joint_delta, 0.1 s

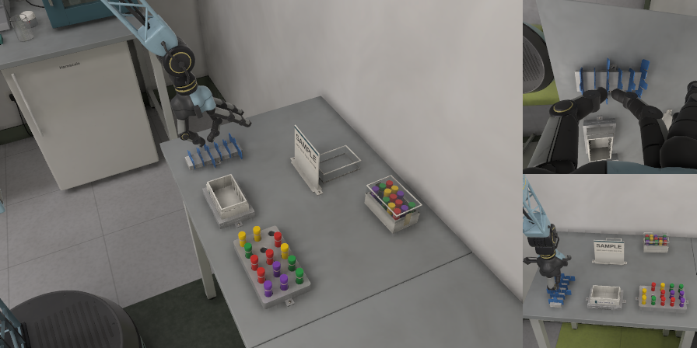R joints -4 38 -4 114 5 20 3, 697 0 83, 14 -2 -99, 98 -12 14, 6, tips 0 -16 176, 30 125 156, 0 13 178, -30 125 156. Torso joints 582. Base. Camera 349 -1009 910, 34 65 -68, 86 -50 -5

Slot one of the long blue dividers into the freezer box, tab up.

R501514501497502489502501t500501499i500501501m500500500r500501501
